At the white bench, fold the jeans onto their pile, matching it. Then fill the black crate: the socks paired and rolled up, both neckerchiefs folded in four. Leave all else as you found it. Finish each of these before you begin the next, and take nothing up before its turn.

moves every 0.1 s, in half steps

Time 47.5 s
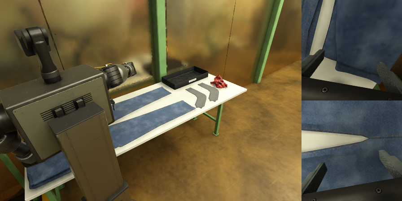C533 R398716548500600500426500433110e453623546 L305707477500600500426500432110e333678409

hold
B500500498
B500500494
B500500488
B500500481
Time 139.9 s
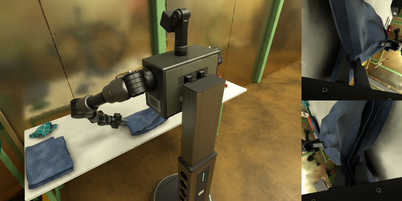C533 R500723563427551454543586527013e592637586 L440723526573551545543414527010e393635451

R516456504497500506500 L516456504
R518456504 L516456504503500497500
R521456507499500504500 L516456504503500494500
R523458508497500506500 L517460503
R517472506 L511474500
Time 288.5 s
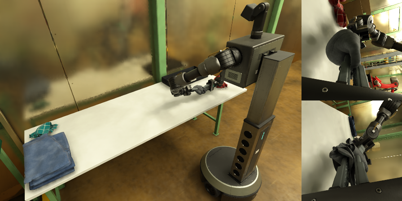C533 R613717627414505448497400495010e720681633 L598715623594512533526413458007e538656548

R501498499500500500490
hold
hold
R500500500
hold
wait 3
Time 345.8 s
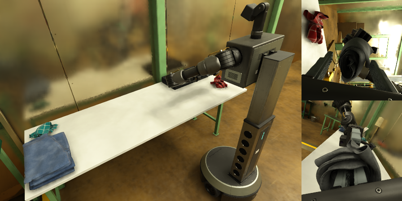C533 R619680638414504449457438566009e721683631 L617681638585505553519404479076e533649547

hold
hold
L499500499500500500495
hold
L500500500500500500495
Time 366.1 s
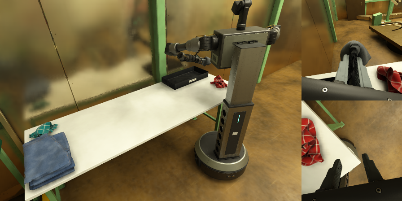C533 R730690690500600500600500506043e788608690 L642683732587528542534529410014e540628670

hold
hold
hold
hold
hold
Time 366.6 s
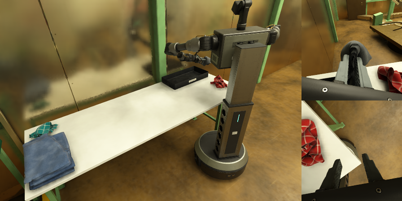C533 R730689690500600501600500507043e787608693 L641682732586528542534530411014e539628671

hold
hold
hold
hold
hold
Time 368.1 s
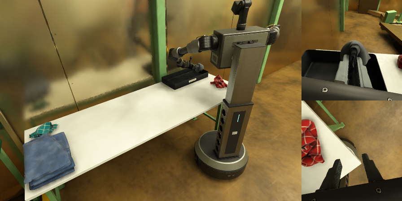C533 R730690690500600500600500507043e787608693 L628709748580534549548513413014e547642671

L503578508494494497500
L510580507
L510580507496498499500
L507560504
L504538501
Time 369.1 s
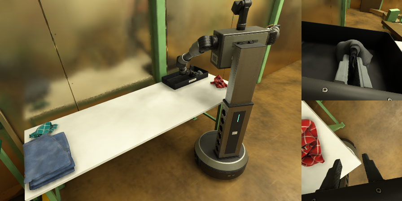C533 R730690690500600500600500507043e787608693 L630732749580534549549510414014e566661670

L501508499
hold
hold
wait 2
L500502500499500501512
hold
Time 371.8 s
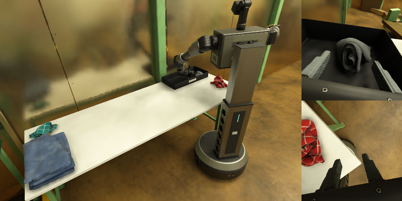C533 R730690690500600500600500507043e787608693 L623730745579535550550510414088e557658667

L459482473
L477488486
hold
hold
hold
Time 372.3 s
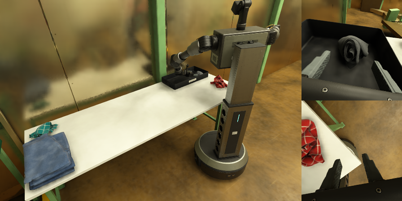C533 R730690690500600500600500507043e787608693 L618728742579535550550510414088e551655665

R499504510501500501500 L497478497486496503495
R496506521e499494501 L493454493475490506491e452428514
R494508525504498501500e497492503 L490440490469486509500
R494510525504498501500e496490504 L493446487465486510495
R494510525e496494504 L496450487465488510500
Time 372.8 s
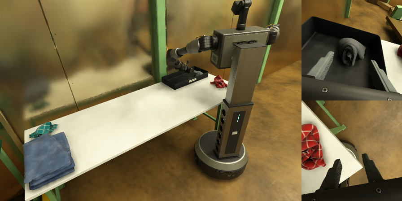C533 R729691695499600502600501508043e787607693 L617718740573548548557495418074e542640667

R494510528503500503500e497490503 L497456489466488509496
R494508528503498503500e497488503 L500470489467486510500
R496508527504498501500e497494503 L501482490467484510497
R494508525504498501500e496492504 L506492489470482513500
R494510525504500501500e496494504 L506496489475478514497
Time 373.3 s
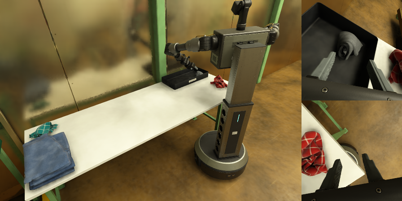C533 R727694702498600505600502509043e786605694 L617711737562567541569479431067e539627671

R494510528503500503500e493492504 L508498486476476516500
R494510525503498503500e497494503 L511500483476476516500
R496508527506498503500 L516500479476476516500
R496508527 L517498477476476516495
R494510525503500503500 L521500476476476516500
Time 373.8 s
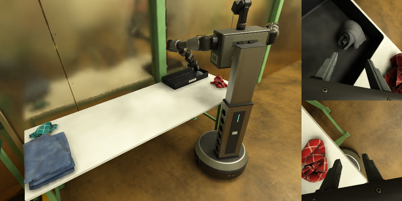C533 R726696709496600508599504510043e784605695 L620711733544582537585477452059e544621677

R493510527503498503500 L524500473477476517497
R493510527504498501500 L528500469477474517500
R496508527504498501500 L531498466476474516500
R494508525503500503500 L532500465476476516500
R494508525503500503500 L535500462476476516495
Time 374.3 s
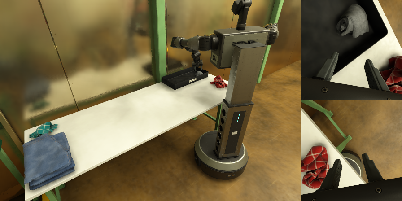C533 R725699716494599510599505511043e783607695 L627711725525593526595482476056e558618687

R494510525504498501500 L541500459476476516500
R496510527504498501500 L542500458476474516497
R494508528503500503500 L544500456476474516500
R494508528503500503500 L547500456476474516497
R494508525504498501500 L552498453476476516500
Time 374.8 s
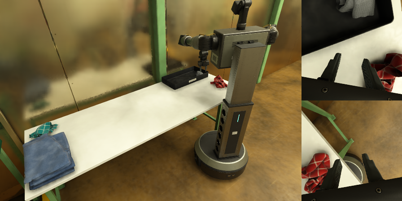C533 R723701723492599513599507512043e782609696 L637711714508599510600492501045e578617695

R494508523504498501500 L549500456479478516500
R496506516 L532500470486484511500
R497502506501500501500 L511500486
hold
hold
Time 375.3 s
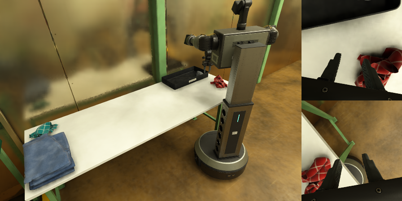C533 R723702726491598515599507513043e781610697 L644711708499600500599501513045e590617697

hold
hold
L507522490500510500497
L511544477499518501500e518522499
R500500500 L514556469500524503500
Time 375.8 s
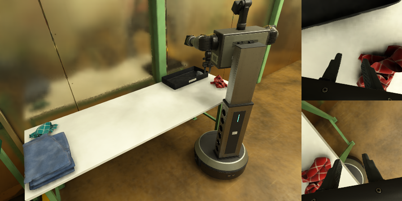C533 R723702726491598515599507513043e781610697 L645715706499600499600501506042e592620697

L514554469501524501497
L514554469501524501500
L514554469500524503497
L513554470500524503500
L513550473501522501500
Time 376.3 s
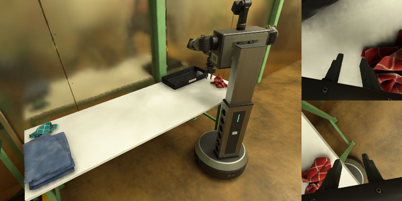C533 R723702726491598515599507513043e781610697 L648729698497600500599503485036e599629695

L508532480500514500500
L503512492
hold
hold
hold
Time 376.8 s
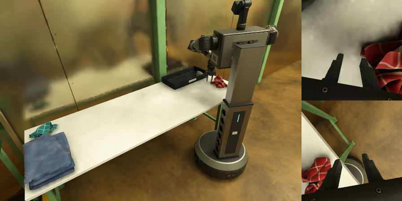C533 R723702726491598515599507513043e781610697 L649734695497600501598503479036e600632694

L499516501
L497530500
L496536499
L499528499
L500522500
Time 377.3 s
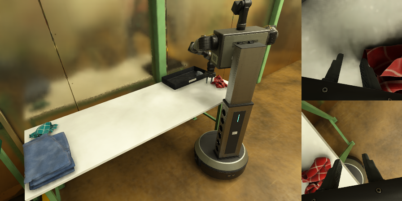C533 R723702726491598515599507513043e781610697 L649740695497600500598503479036e601636693

L500514500
L500508500
L499504499
L492504497
L484504493
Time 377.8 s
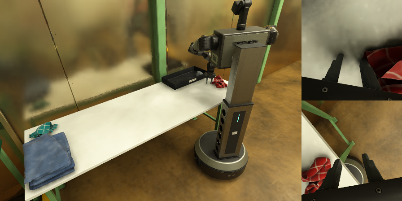C533 R723702726491598515599507513043e781610697 L649741695497600501598503479036e600637692

L477502489
L472502486
L469502486
L467502484
L469502483
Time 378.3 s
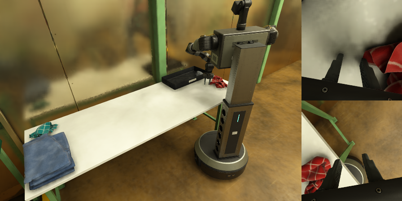C533 R723702726491598515599507513043e781610697 L642741692497600501598503479036e594637692

L470502484
L473502487
L479502490
L486502492
hold
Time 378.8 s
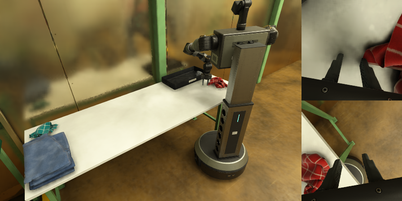C533 R723702726491598515599507513043e781610697 L637741690497600501598503479036e588637691

hold
hold
L499496499
L499490499499498501495
L503490500500486500500e501490504
L508496500500474497489
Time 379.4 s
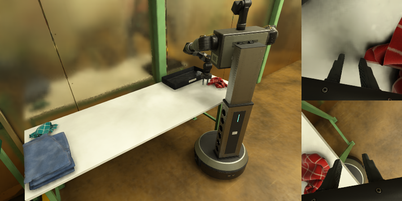C533 R722702726491598515599507513043e781610697 L637740689497600500598503483031e588636692

L511500500501468496500
L511500500501466496494
L511500500501464496500
L511500500500466494495
L511500500500466494500
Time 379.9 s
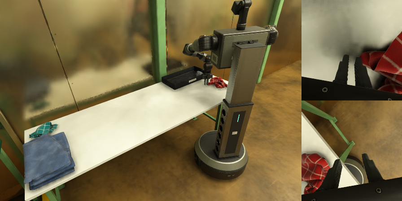C533 R723702726491598515599507513043e781610697 L640740689501600501599498515014e587639691

L511500500501466496495
L511500500501466496500
L511500500501466496493
L511500500503466494500
L510502499501468496500
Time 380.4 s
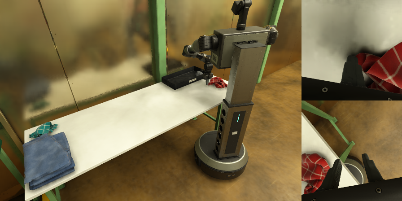C533 R723702726491598515599507513043e781610697 L643740689505600503589494544000e585642689

L507506499500480497500
L501510501
L500508500501498499500
hold
L500500500500500500500
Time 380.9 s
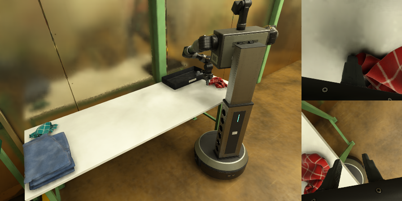C533 R723702726491598515599507513043e781610697 L644742690506600504586493550000e585644688

hold
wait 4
L500502500
L500504500500500500510
L503504500500500500508
L504502501500500500512
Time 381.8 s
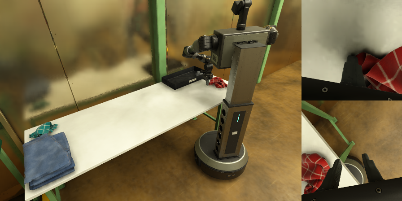C533 R723702726491598515599507513043e781610697 L644742690506600503586493550005e585644688

L506502503
L504502504500500500512
L506504503
L506504503500500500506
L507502504
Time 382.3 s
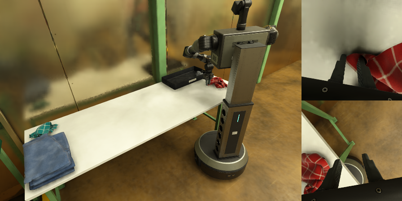C533 R723702726491598515599507513043e781610697 L645741690506600503586493550024e587644688

L507502504500500500506
L507502504
L507502504500500500504
hold
L503502503
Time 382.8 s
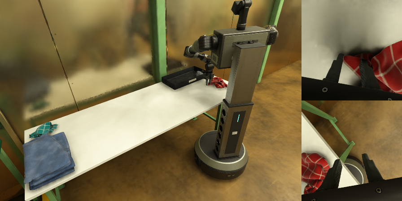C533 R723702726491598515599507513043e781610697 L647741691505600503586494550034e589644688

L503502503501500499500
hold
hold
hold
L501504499497500503500
L501504499496500507500
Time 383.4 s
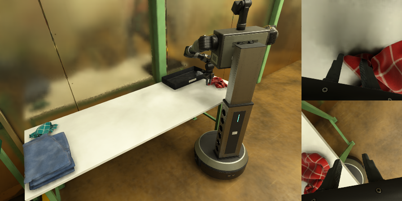C533 R723702726491598515599507513043e781610697 L647741692505600503586494550034e589644689

L501504499496500507500
L500504500496500507495
L499504499
L497504500499500501490
L494504497
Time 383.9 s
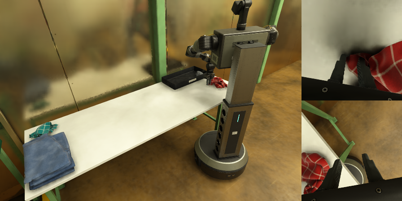C533 R723702726491598515599507513043e781610697 L647742692500600500586500550024e593644689

L494504497500500500495
L494504497
L494504497499500501494
L494504497
L494504497501500501496
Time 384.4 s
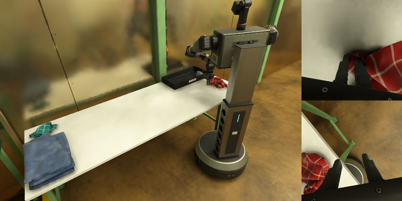C533 R723702726491598515599507513043e781610697 L647742691500600499586500550013e592644689

L494504497
L494504497500500500497
L494504497
L494504497499502501495
L494504497
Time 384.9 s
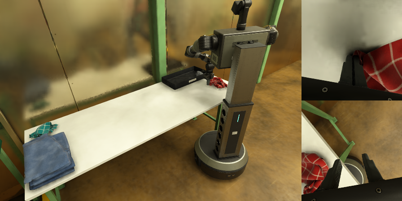C533 R723702726491598515599507513043e781610697 L646742691500600500587500550002e591644689

L496504496
L496504496500500500500
L497502497
L497494500
L497484500
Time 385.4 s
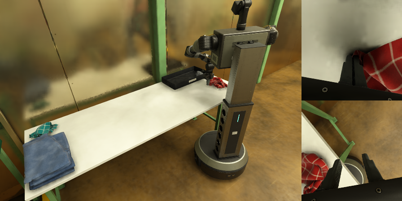C533 R723702726491598515599507513043e781610697 L645741690500600500587500550002e591644689

L500470500e497476511
L500462500
L500472500
hold
hold
